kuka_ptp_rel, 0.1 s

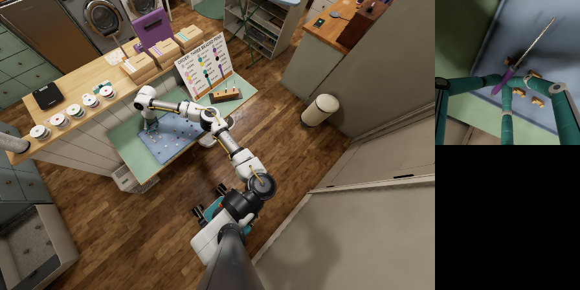R joints 92 14 -81 54 99 -79 -143, 775 -2 34, -1 39 -92, -100 -2 0, 3, tips 0 -16 198, 4 2 200, -4 1 199. Torso joints 253. Base. Camera 132 -42 951, 27 -24 -93, -66 -75 0

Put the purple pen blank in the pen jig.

PTP_REL {A1 0.84, A2 1.29, A3 -0.05, A4 2.10, A5 -0.42, A6 -1.05, A7 0.60}
GRIP(13.3)
